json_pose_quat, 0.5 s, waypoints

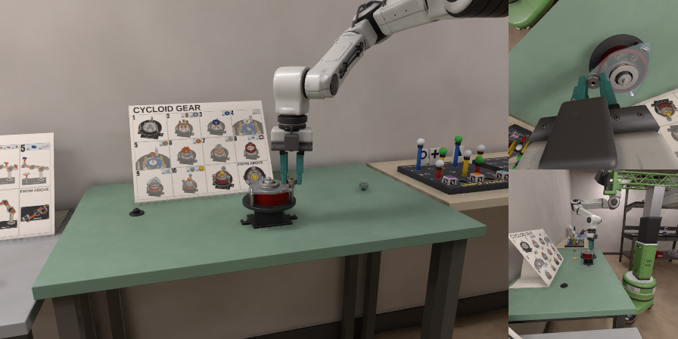R 562 265 116, 0 0 -100, 37 93 0, 25. Base. Camera -262 557 389, 93 -22 -28, -24 -97 -1
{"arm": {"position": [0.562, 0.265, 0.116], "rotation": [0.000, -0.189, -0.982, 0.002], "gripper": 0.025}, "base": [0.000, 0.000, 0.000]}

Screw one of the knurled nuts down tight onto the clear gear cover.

{"arm": {"position": [0.562, 0.266, 0.117], "rotation": [0.002, -0.672, -0.740, 0.000], "gripper": 0.000}}
